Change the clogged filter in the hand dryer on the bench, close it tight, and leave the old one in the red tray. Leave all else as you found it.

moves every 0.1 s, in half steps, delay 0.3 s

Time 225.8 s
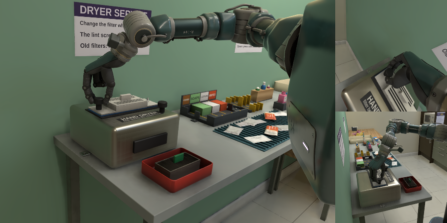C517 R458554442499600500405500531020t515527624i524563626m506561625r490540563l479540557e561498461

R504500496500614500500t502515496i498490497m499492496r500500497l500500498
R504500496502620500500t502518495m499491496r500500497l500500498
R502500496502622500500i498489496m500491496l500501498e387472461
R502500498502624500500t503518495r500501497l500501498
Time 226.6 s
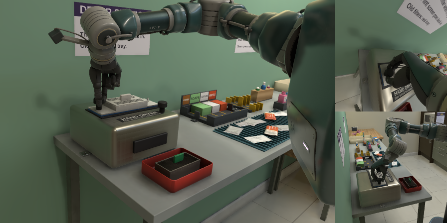C517 R459554441500600499514501599020t513527624i524562625m506561625r490541557l478541552e529493451

R502500498502624500500e443494456
R502500498502624500500t504518495i498490497m500492497r500502499
R500500498502624500500
R500500498502622500500e479526489
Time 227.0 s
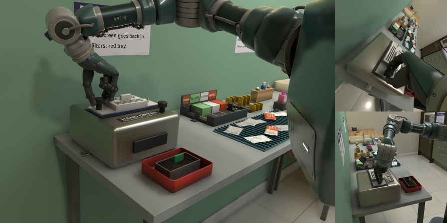C517 R459554440500600500584500554020t514527624i524562625m506561625r490541556l478542551e515488441

R500500500502622500500
R500500500502624502500
R502500500502624502500t505518494
R502500500502624502500
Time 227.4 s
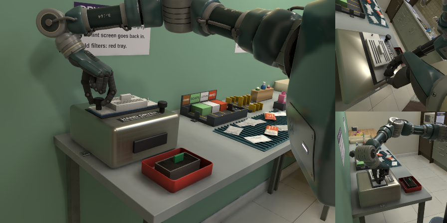C517 R458553440501600500596500473020t513527624i524563625m506561625r490543556l478542551e511492439

R502500502502624502500
R502500502502624502500
R502500502502624502500
R502500502502626504500
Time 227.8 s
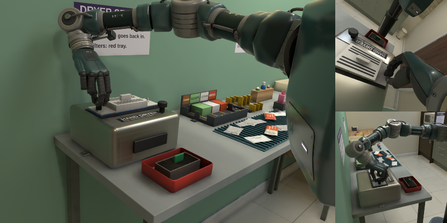C517 R458553440501600500543500409020t514527623i524563625m506561625r490543556l478542551e522495447

R504498502504626504500e617494540
R504498502504620504500t506518495
R504500502502608504500
R504498500502596504500
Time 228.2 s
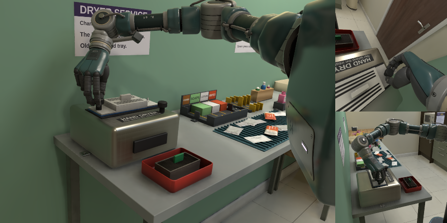C517 R457553441501600500450501414020t514527623i524563625m506561625r490543556l478542551e544495457

R504498498500574504500
R504498496500540502500i498488496
R504498496500514502500
hold
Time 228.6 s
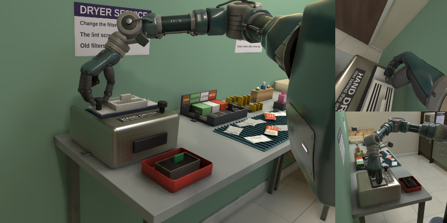C517 R458554442500600499412500453020t516527624i524563626m506561625r490543556l478542551e558495460

hold
R504498496502496500500t503514496i498490497m500494497
Rt501506499i499496499m500498499
R504498496502496500500t500499500i500501500m500501500
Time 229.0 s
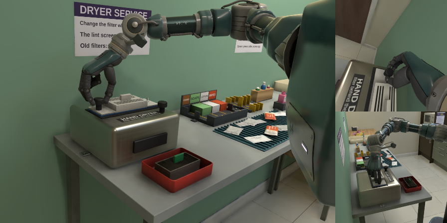C517 R458554442500600499409499459020t516527624i524563625m506561625r490543556l478542551e560495460

Rt500499500m500501500
Rt500498500i500502500m500502500
R502498498500492500500t500498500i500502500m500502500
R502498498500462500500t500495500i500506500m500506500r500499501l500500501e480520501
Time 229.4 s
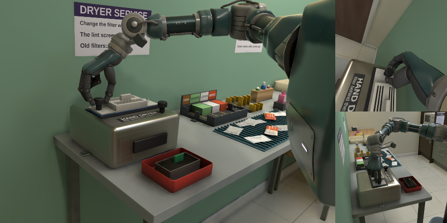C517 R458554442500600500409500457023t515526624i524565626m506563625r490543556l478542551e559495460

R502498498500430500500t500495500i500507499m500511499r500498504l500498503e456528499
R502502498500406500500t500497501i500505500m500510500l501497505
R500500496498390500500t500499500m500505500r500499507l500499503
R500498494498380500500m500500501r500499505l500500502
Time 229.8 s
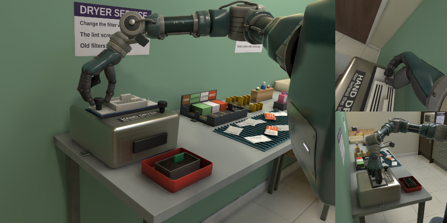C517 R458554442500600500427500431035t515521624i524571625m506571625r490541558l478541553e556497460

R502498494498378498500m500498500r500499504l500500502
R502498496498378498500r500500502
R504498496498378498500r500500502e390498443
R504498496498376498500l500500502
